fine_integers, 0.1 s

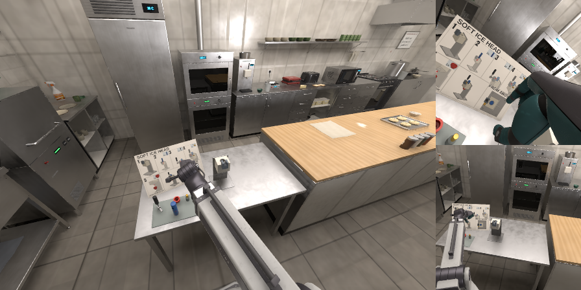R 578 362 277, 22 6 -97, 93 30 23, 23, tips 15 18 122, 15 77 123, 6 36 87, -9 31 78, -19 32 71. Base. Camera 41 175 876, 80 2 -59, 3 -100 0
57781,36249,27706,17535,24128,2709,2339,1528,1817,12205,1520,7716,12308,614,3596,8713,-895,3114,7849,-1856,3193,7079,0,0,0

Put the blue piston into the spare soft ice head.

54283,39491,25036,16975,24244,419,2351,1514,1826,12204,1469,7718,12302,604,3597,8630,-922,3101,7843,-1798,3257,7098,-2,-10,0
